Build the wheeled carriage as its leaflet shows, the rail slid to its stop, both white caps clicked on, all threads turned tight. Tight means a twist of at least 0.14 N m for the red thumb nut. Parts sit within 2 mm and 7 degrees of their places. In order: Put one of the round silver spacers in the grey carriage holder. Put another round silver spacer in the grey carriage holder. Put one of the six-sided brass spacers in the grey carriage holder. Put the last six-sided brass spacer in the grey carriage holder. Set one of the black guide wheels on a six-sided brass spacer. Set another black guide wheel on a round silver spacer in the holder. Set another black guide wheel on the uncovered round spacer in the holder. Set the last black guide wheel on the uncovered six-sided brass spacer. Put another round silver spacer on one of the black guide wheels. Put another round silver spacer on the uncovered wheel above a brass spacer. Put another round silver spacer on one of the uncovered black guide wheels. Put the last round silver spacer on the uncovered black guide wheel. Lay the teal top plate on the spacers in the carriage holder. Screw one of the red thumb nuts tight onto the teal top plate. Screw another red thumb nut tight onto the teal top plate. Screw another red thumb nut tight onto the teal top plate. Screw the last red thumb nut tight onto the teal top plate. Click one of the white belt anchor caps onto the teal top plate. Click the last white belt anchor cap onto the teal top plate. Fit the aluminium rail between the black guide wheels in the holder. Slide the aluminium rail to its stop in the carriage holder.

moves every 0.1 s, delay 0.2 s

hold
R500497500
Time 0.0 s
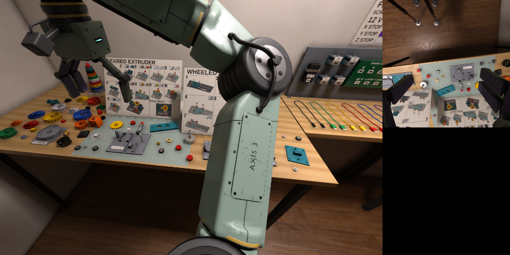C541 R443544325500600500403500524120e521526312

R500491500e500491500
R500485500e501484500
R500484500e501483501
R500490500e501490501
hold
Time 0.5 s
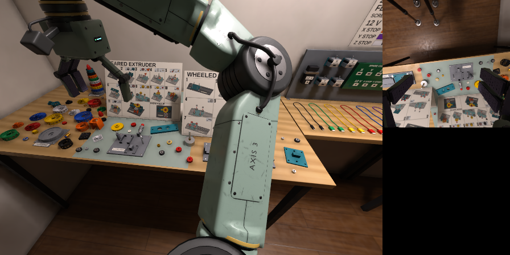C541 R443544325500600500403500524120e521526312

R500500500
hold
hold
R503506504500501500500
R506515510500502500500
R510528518500506500500
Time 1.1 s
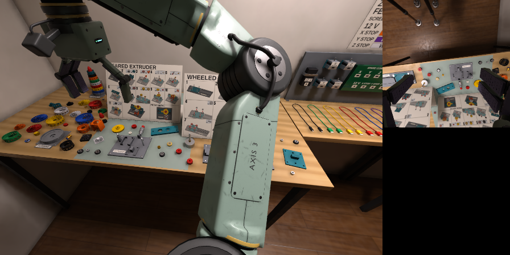C541 R443544325500600500403500524120e522527313

R514538525500509500500
R517546531500514500500
R519550534500517500500
R521554535500519500500
R520553534500519500500
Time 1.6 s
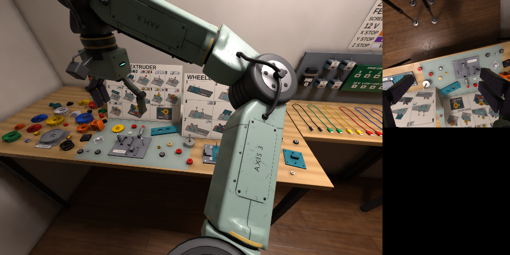C541 R449562337500600500408500540120e531537316

R520553535500520500500
R519551534500519500500
R519549532501516500500
R517544529501512500500
R512533522501508500500
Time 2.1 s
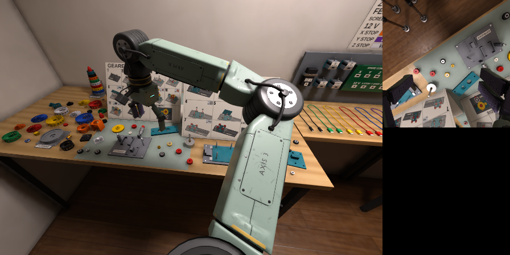C541 R460590355500600499427501568120e540549318

R508521514501505500500
R504509507
hold
hold
hold
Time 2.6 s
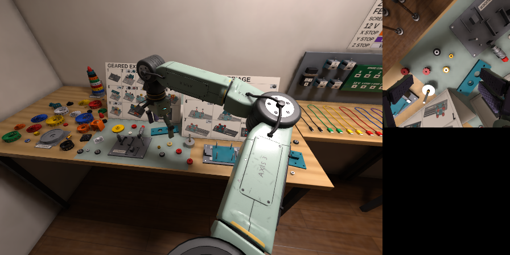C541 R464602363500600500434500575120e542554318

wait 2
B500502500
B501504501
B502508501
B504512501
B505515501
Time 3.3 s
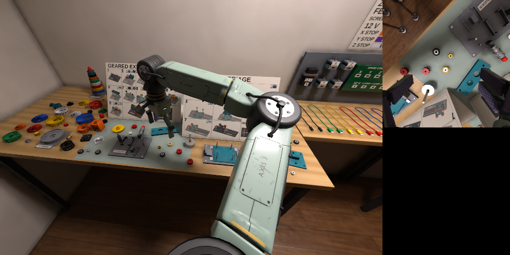C541 R464602363500600500434500575120e541554319

B505518502
B506521503
B507525503
B508527503
B508530504
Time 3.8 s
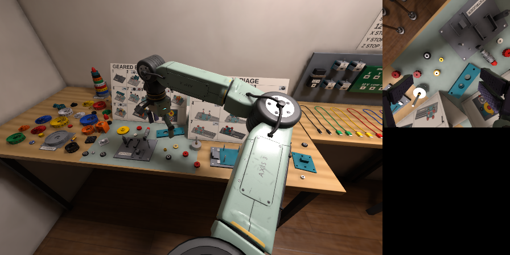C541 R464602363500600500434500575120e540554319

B509533504
B509535504
B510537504
B511539505
B512541505
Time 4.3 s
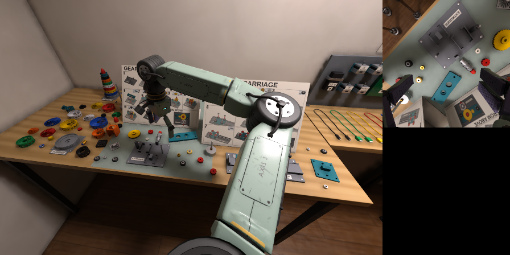C541 R464602363500600500434500575120e540554319

B512543505
B512545505
B513546505
B513546505
B513547506
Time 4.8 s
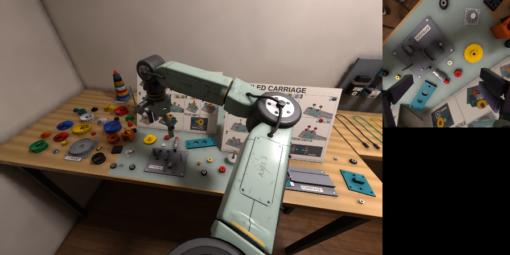C541 R464602363500600500434500575120e539554320

B513548506
B513548506
B513548506
B513548506
B513547505
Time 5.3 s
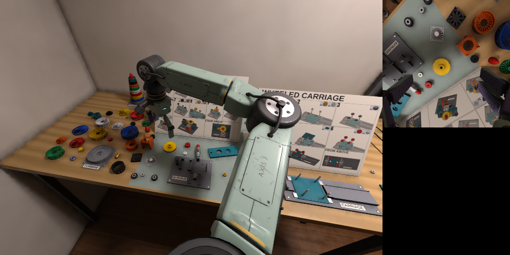C541 R464602363500600500434500575120e539554320

B514547505
B513545505
B512544505
B511543505
B512542505
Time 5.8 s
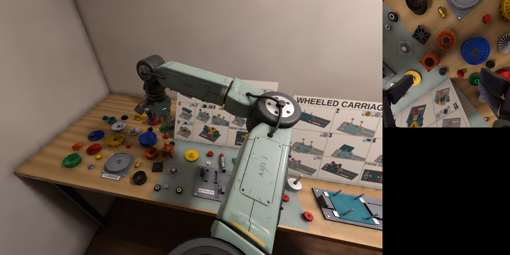C541 R464602363500600500434500575120e540554319

B511540505
B510536504
B509534504
B509532504
B509529504
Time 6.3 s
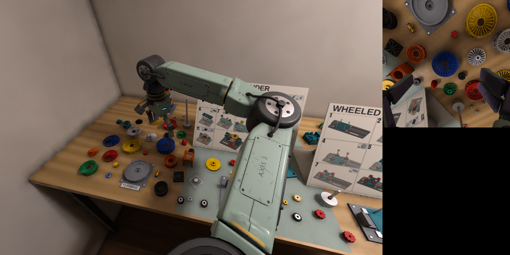C541 R464602363500600500434500575120e540554319

B508527503
B507524502
B505521502
B505518502
B504514502
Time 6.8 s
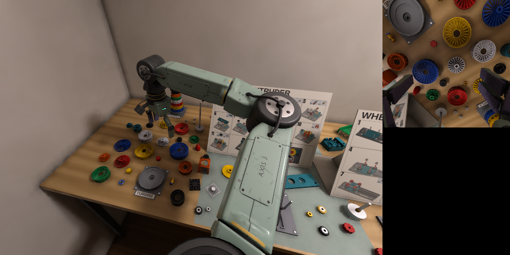C541 R464602363500600500434500575120e541554319

B503511502
B502507501
B501504500
hold
hold
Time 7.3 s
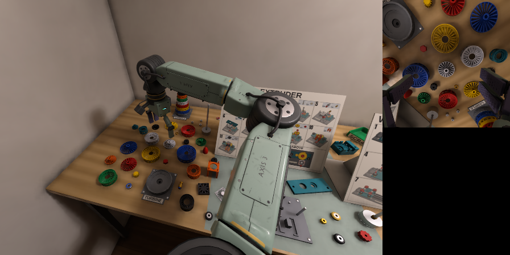C541 R464602363500600500434500575120e542554318

hold
hold
R505493503
R511485506
R519472510
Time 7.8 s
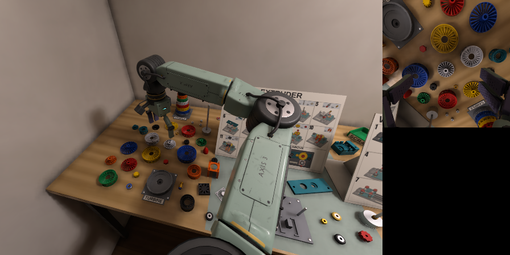C541 R465601363500600500434500575120e542554318

R526462513
R533452517
R535449519
R536447520
R537447520
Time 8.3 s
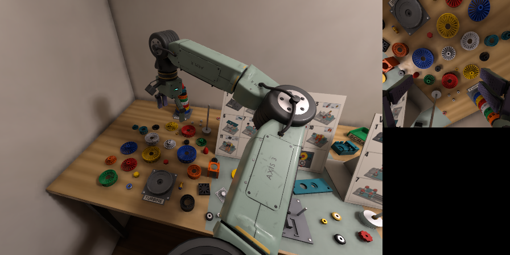C541 R478581371500600500434500575120e544546314

R533452517
R530457516
R522468512
R514479508
R507490504
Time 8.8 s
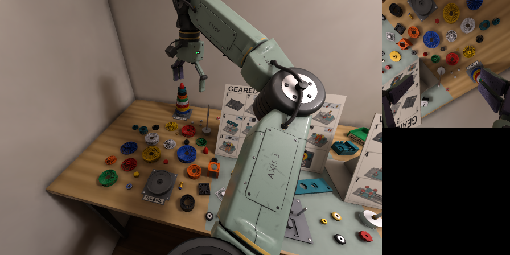C541 R495558379499600500434500575120e539537312

hold
R500500501
hold
R499502501500500500460
R500508504500501500460
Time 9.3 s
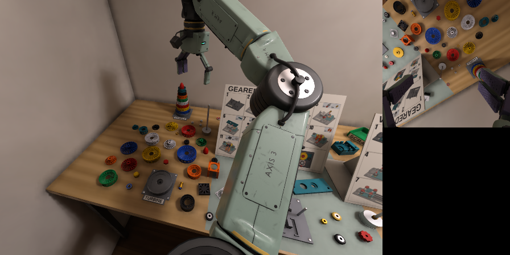C541 R497555380500600500434500575120e538536312

R500515508500503500460
R500523512500507500460
R500527514500510500460
R500529515500513500460
R500529515500514500460
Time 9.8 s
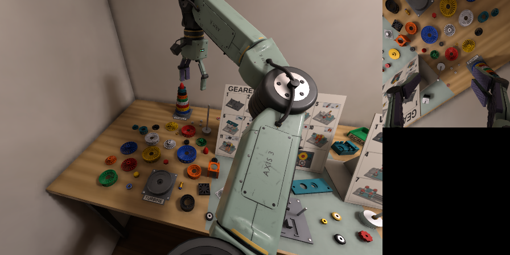C541 R496564385500600500441500581090e538540314

R500530516500516500460
R500529516501516500460
R500529515501517500462
R500529515500518500500
R500530515500519500500
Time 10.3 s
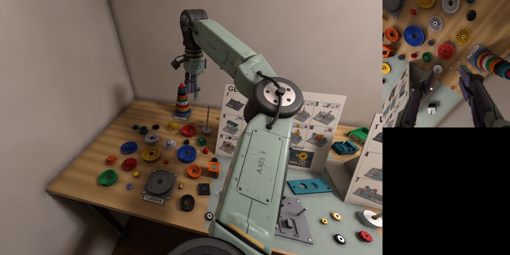C541 R496579393500600500465500594044e538546318

R500529515501518500500
R500529515501518500500
R499529515500517500500
R499530514500516500500
R500531513500515500500
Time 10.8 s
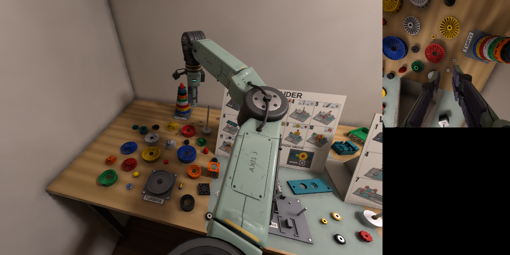C541 R496594400500600500497500600025e535553322

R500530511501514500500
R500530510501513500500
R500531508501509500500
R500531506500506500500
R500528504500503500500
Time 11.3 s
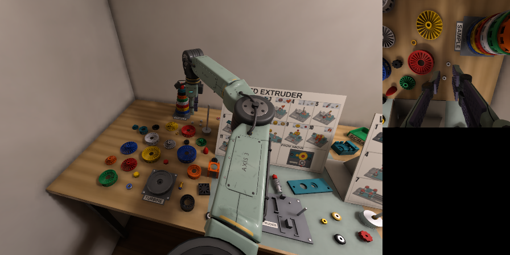C541 R496610406500600500521500598025e533561325

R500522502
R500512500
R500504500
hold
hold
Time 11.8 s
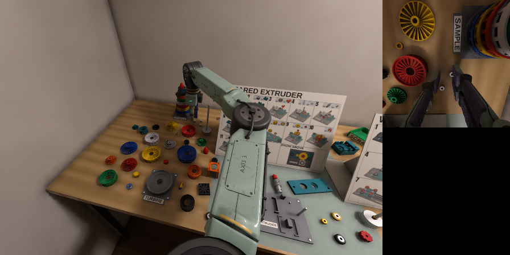C541 R496619407500600500524500597025e534565325

hold
R506499497
R513499494
R520499491
R521500489
R520500490
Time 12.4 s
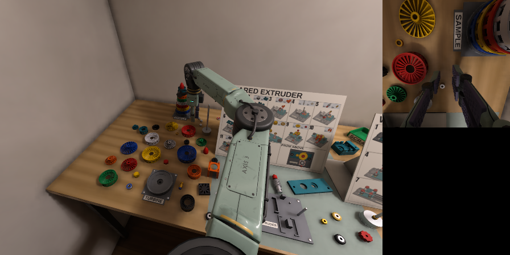C541 R500619406500600500524499597025e538565323

R516500492
R510500496
hold
R500500500
hold
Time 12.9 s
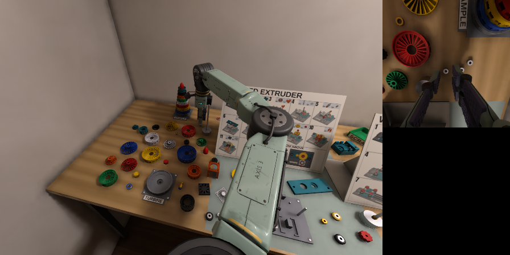C541 R507619402500600501524499597025e545565320

R500501500
R500506499
R499512499
R499515499
R499514500
R500509500
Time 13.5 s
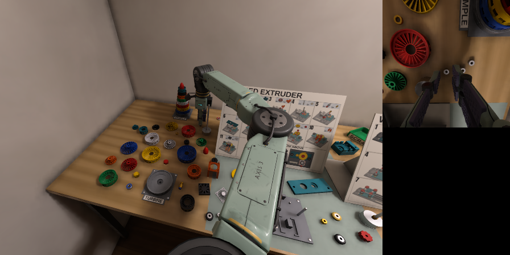C541 R507622402500600500524500597025e545566320

hold
hold
R500500500500500500483
hold
hold
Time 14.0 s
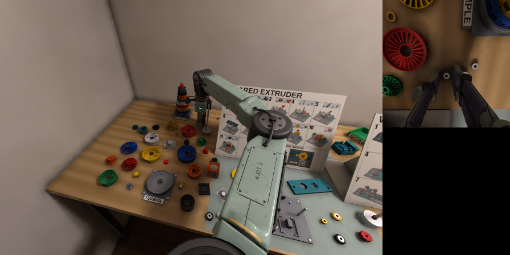C541 R507625402500600500524500597025e545568320

hold
hold
hold
hold
hold
